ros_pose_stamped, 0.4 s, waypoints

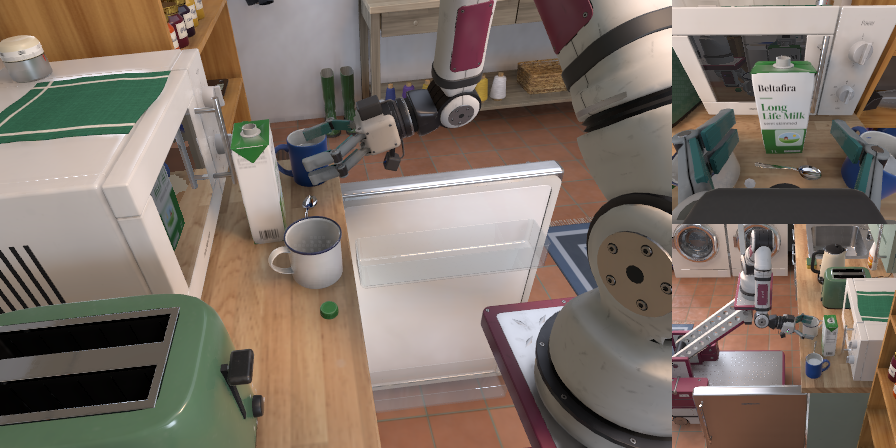R 532 -416 1056, 97 2 -26, 1 -100 -1, 112. Camera 509 240 1421, -2 -78 -62, -99 8 -7
pose: {position: {x: 0.5316, y: -0.4164, z: 1.0562}, orientation: {x: -0.794, y: -0.003, z: -0.608, w: 0.008}}
gripper: {position: 0.1124}

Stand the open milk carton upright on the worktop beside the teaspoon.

pose: {position: {x: 0.5290, y: -0.4164, z: 1.0582}, orientation: {x: -0.794, y: -0.003, z: -0.608, w: 0.009}}
